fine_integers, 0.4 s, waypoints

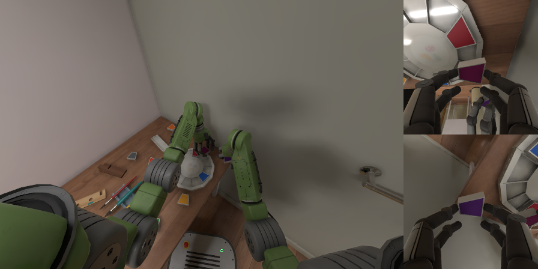R 531 -84 92, 36 3 -93, -8 100 0, 43, tips 18 -29 147, 18 30 147, -18 27 146, -18 -26 146. L 541 37 90, -21 -29 -93, 81 -59 0, 43, tips 18 30 147, 18 -30 147, -18 -27 146, -18 27 146. Base. Camera 113 9 715, 66 8 -75, 12 -99 0
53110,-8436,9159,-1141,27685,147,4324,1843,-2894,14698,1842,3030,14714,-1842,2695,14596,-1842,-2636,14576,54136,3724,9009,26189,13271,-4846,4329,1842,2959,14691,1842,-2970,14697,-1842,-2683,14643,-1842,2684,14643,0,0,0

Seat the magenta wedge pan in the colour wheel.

53418,-7523,9257,-1749,27414,292,2824,1843,-2614,14619,1842,2654,14671,-1842,2631,14592,-1842,-2646,14570,53687,4585,7195,26121,13382,-4843,2822,1842,2722,14601,1842,-2679,14635,-1842,-2659,14644,-1842,2661,14644,-1,1,1
